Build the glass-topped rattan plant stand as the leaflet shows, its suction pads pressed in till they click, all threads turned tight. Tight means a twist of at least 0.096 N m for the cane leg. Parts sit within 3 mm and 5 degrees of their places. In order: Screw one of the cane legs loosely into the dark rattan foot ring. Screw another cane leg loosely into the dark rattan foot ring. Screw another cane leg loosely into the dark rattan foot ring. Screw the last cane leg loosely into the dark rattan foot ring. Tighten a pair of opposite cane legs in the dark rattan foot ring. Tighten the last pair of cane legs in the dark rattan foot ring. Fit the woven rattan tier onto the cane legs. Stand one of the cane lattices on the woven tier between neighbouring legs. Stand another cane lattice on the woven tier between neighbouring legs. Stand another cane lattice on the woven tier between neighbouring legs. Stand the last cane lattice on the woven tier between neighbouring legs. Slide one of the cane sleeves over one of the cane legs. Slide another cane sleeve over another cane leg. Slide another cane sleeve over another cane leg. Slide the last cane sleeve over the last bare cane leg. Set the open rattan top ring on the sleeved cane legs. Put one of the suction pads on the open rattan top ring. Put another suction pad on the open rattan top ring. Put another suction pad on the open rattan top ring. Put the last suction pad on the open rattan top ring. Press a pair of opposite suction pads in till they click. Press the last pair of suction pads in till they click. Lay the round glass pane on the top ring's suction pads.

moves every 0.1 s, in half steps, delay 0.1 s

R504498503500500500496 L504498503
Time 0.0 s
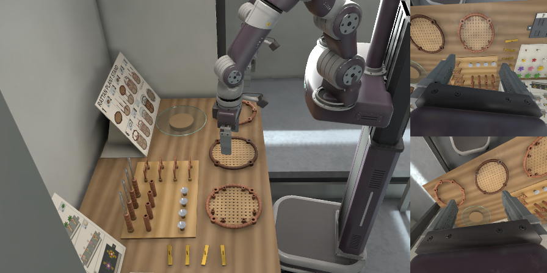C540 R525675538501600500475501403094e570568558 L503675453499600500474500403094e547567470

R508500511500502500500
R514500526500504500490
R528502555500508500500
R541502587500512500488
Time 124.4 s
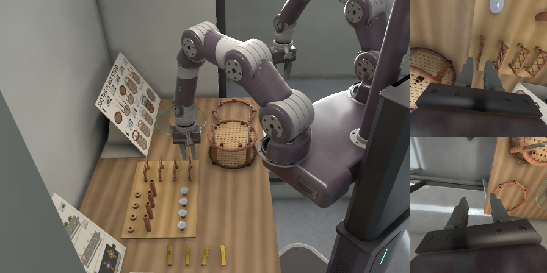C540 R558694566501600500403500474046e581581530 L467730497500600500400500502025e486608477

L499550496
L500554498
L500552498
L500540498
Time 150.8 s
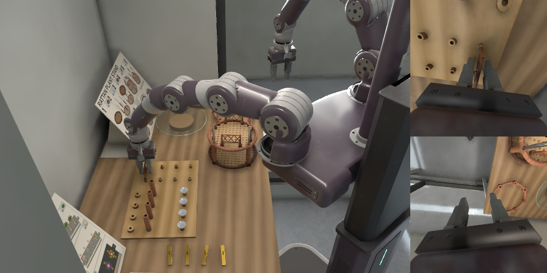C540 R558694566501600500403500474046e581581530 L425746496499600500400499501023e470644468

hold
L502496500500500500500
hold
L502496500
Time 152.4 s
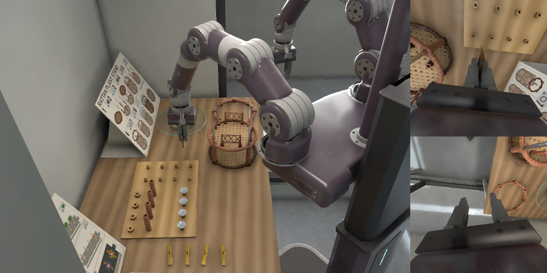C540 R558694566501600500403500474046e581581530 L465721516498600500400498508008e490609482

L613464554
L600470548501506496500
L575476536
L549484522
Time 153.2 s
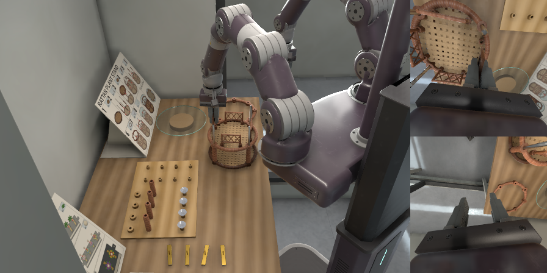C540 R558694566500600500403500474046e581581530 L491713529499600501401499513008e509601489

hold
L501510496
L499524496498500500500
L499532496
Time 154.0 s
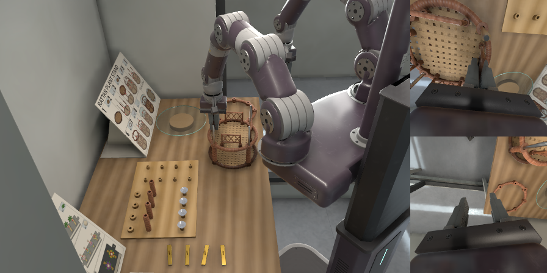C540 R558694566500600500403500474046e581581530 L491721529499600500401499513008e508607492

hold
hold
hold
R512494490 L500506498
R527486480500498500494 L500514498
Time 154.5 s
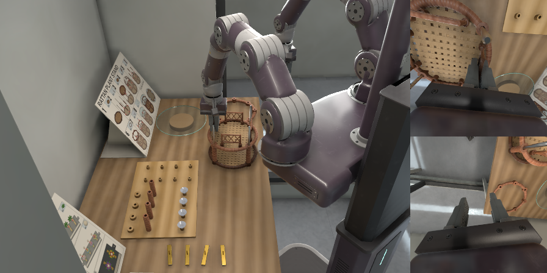C540 R558694566500600500403500474046e581581530 L491722529499600500401499513008e508608492

R553474462 L500512498
R577466447500498500494 L501504496500500500515
R595458434500496500500
R602456429500494500496 L502496498
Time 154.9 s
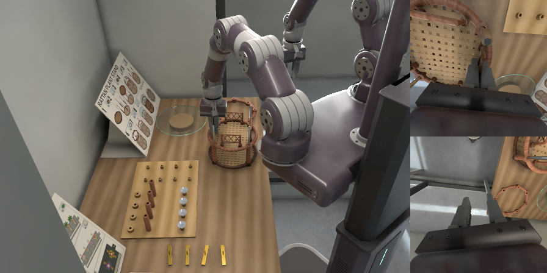C540 R570689558500600500404500473035e591571522 L491725528500600500401500513024e507610492

R598458430498496498500 L502484500
R587462439498496498500 L500466498
R564472453 L498438498
R541482470 L497416495
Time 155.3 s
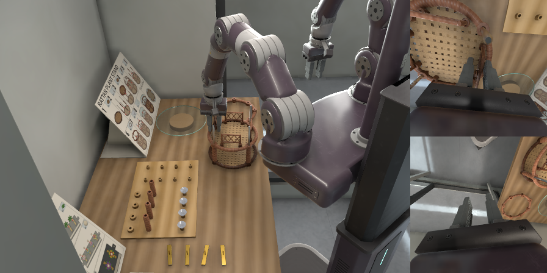C540 R587681546499600500405499470031e601564511 L491721528499600500401499513023e508607492

R521490485 L488404486500494500500
L478412472500488500500
L457442451500480500500
L436478431500470500503
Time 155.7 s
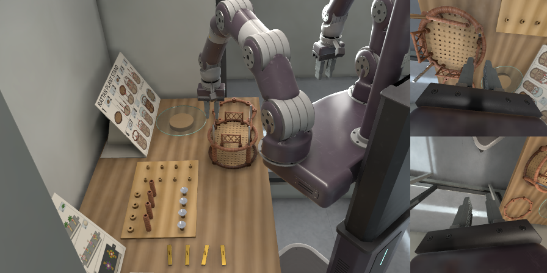C540 R592679542499600500405499469031e604562506 L489704526499600500400499509023e508593485

L422514415498464500500
L417538408498460500503
L415548408500460500500
Re500500498 L416552406500458500500e426528466
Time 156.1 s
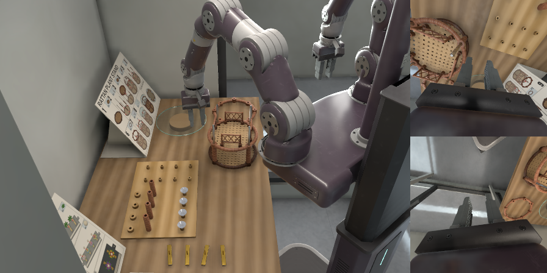C540 R592679542500600499405500469031e604562507 L474704511499600500401499485028e499592477

L416552406500458502500
L416554404500458502500
L416552406500460502500
L416552406500460502503
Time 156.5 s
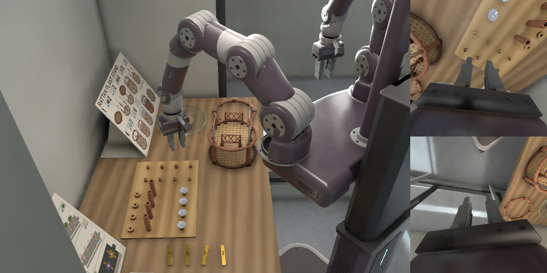C540 R592679542500600500405500469031e604562506 L456715492500600501410500457028e483599469

L423548413498462502500
L431542422498466502500
L450530444499476504500
L467518463499484504500
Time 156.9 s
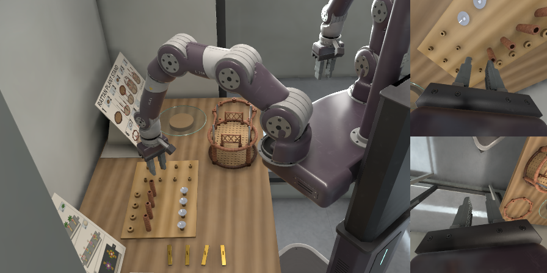C540 R592679542500600500405500469031e604562506 L438726473500600500425500433031e470610457

L487508482500492502500
hold
hold
L500498500
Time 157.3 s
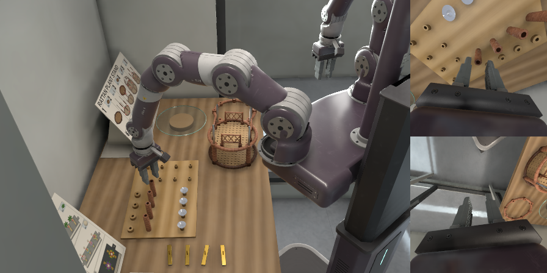C540 R592679542500600500405500469031e604562506 L435728470499600500429500430031e469612455

hold
hold
hold
R504498499
L502498500
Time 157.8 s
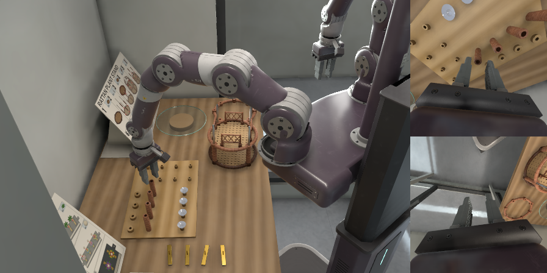C540 R592679542500600500405500469031e604562506 L434728470499600500429500430031e469612455

hold
R502500500
hold
hold
L502514500
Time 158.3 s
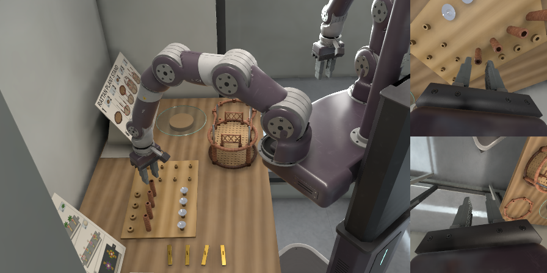C540 R592679542500600500405500469031e604562506 L434728470499600500429500430031e469612455

L504530501
L504538499
L500532498
L500518500
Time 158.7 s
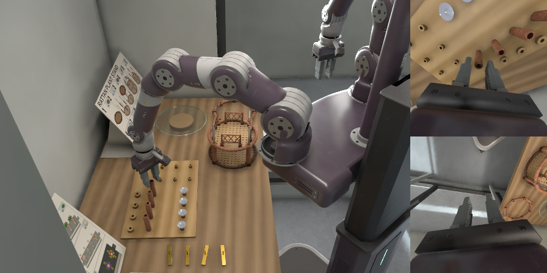C540 R592679542500600500405500469031e604562506 L435734470500600500429500430031e468617456

L502504500500500500469
hold
hold
L502498498
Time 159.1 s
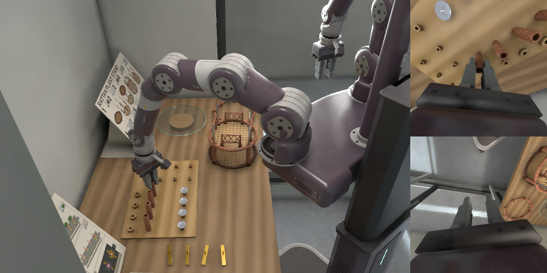C540 R592679542500600500405500469031e604562506 L435736470500600500429500430017e467619456

L502496498
L502482498
L502462500
L507432505
L514410514
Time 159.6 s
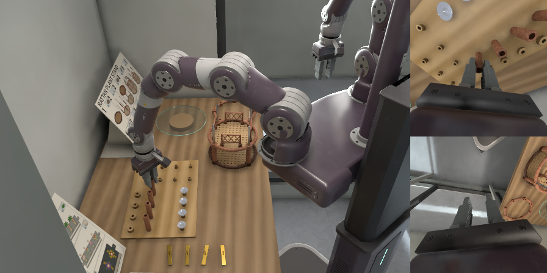C540 R592679542500600500405500469031e604562506 L435731470499600500429500430017e469612456

L529402533
L547408552498502500500
L566422573
L579440587500502498500
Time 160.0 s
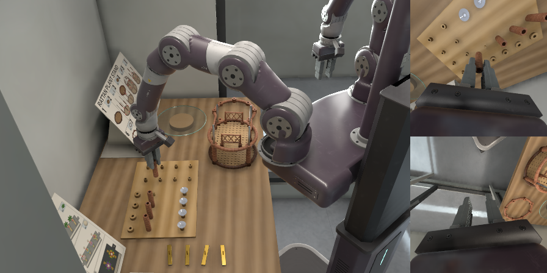C540 R592679542500600500405500469031e604562506 L440714477498600500429499430017e476599458

L588454597500504498500
L590460599
L594462598502504498500
L599462594
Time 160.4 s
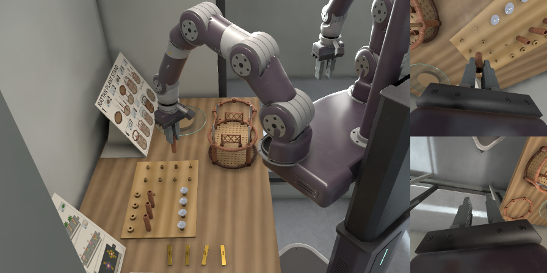C540 R592679542500600500405500469031e604562506 L459703498498600499427498431017e492589471

L605462591
L606462587500504498500
L611464582
L613462578
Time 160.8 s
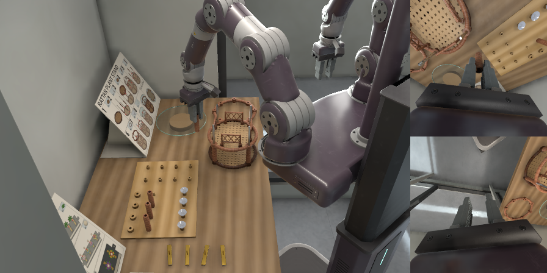C540 R592679542500600500405500469031e604562506 L478696514498600500426498433017e504586477

L616462573502502498500
L617464569502504498500
L619464565
L616466563501504496500
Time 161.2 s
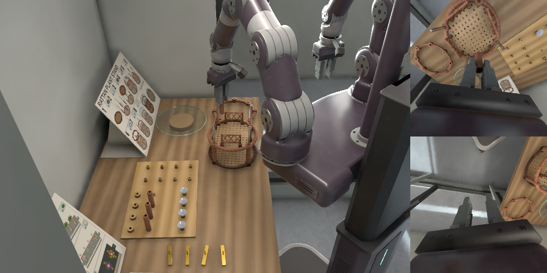C540 R592679542500600500405500469031e604562506 L505688531498600501424499435017e522583483

L601474554
L580486543500502498500
L551506526
L524520512
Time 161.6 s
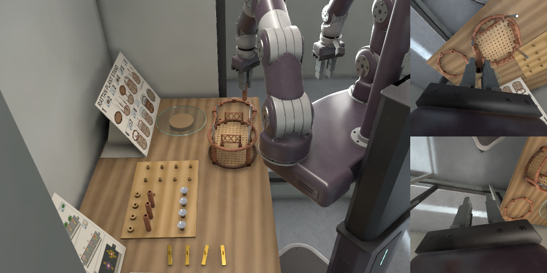C540 R592679542500600500405500469031e604562506 L522683541499600500423499436017e529584486

L508518503
hold
R501498496 L501500496
hold
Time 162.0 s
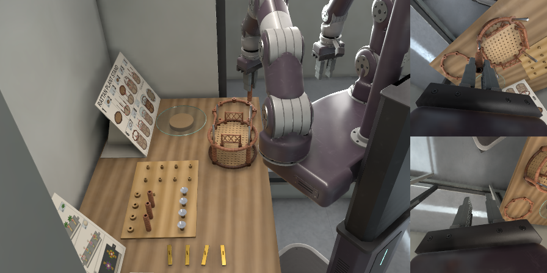C540 R592679542500600499405500469031e604562506 L526686543499600501423500436017e531586488

hold
hold
L499498496
L497498495
hold
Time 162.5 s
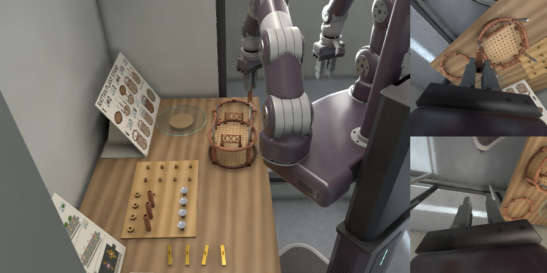C540 R592679542500600499405500469031e604562507 L526687542499600501423500436017e531586488

hold
hold
L505506491
L508514485
L506520487
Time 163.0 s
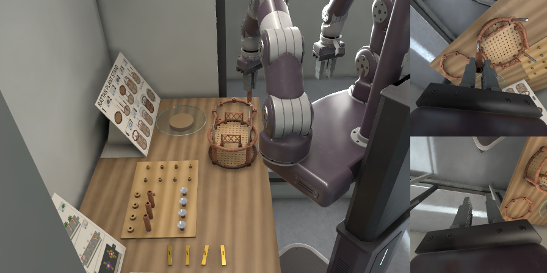C540 R592679542500600499405500469031e604562506 L526687542499600500423500436017e531586488

L503520492
L501520494
L501518496
hold
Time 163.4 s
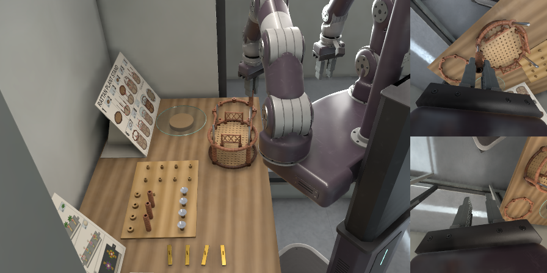C540 R592679542500600499405500469031e604562507 L527692540499600500423500436017e531588489

L500502498
hold
hold
L498512498
L498528498
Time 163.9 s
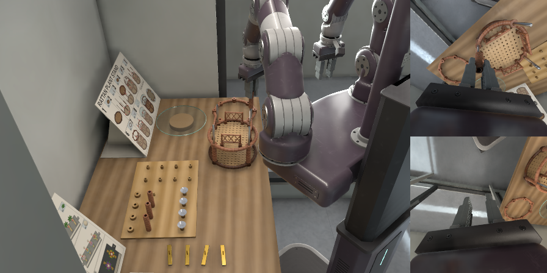C540 R593679542500600500405500469031e604562506 L527693540499600500423500436017e531589489

L500550498
L501564496
L501564496
L499554496
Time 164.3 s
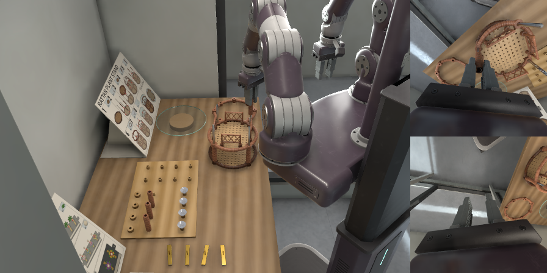C540 R592679543500600500405500469031e604562507 L527703541499600500423499436017e531595493

L499540496
L500526498
L500512498
L500502498500500500515
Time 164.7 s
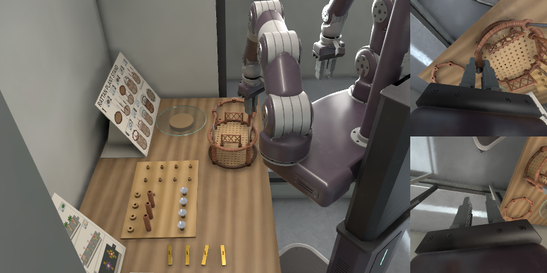C540 R592679542500600500405500469031e604562506 L527713540499600500423500436017e531602496

hold
hold
L498498498
L498496498
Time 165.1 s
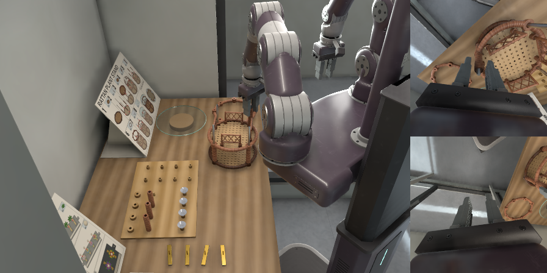C540 R592679543500600499405500469031e604562506 L527713541499600500423500436032e531602496

L501482496
L501462496
L497432493
L490414486500498500500
